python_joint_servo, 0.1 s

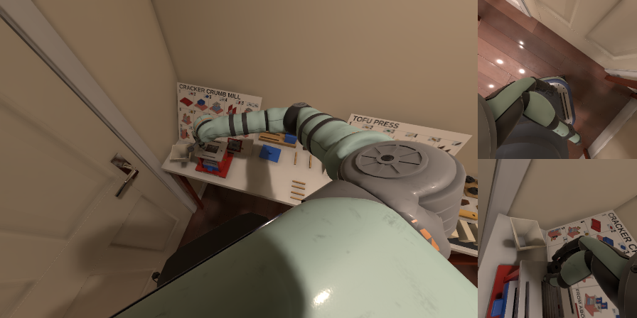R joints 54 35 -70 88 50 -72 86, 521 -96 995, -1 -1 -100, 99 13 -1, 29, tips 12 18 105, 18 59 105, 3 60 105. L joints -7 9 -22 31 93 -17 67, 160 205 618, 53 -68 -51, 27 -43 86, 81, tips 13 10 103, 18 -89 104, 3 -90 105. Torso joints 444. Base. Head -29 57. Camera 53 -34 1563, 47 -26 -84, -48 -88 0
right.servo_j([0.948, 0.617, -1.224, 1.529, 0.875, -1.256, 1.501])
right.gripper.move(0.029)
right.move_thumb(0.012, 0.018, 0.105)
right.move_index(0.018, 0.059, 0.105)
right.move_middle(0.003, 0.060, 0.105)
left.servo_j([-0.119, 0.154, -0.380, 0.541, 1.618, -0.305, 1.165])
left.gripper.move(0.081)
left.move_thumb(0.013, 0.010, 0.103)
left.move_index(0.018, -0.089, 0.104)
left.move_middle(0.003, -0.090, 0.105)
torso.move(0.444)
base.move(0.000, 0.000, 0.000)
head.move(-0.499, 0.999)

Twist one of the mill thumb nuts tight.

right.servo_j([1.000, 0.704, -1.299, 1.487, 1.051, -0.867, 0.893])
right.move_middle(0.004, 0.060, 0.105)
left.servo_j([-0.118, 0.153, -0.378, 0.538, 1.620, -0.305, 1.161])
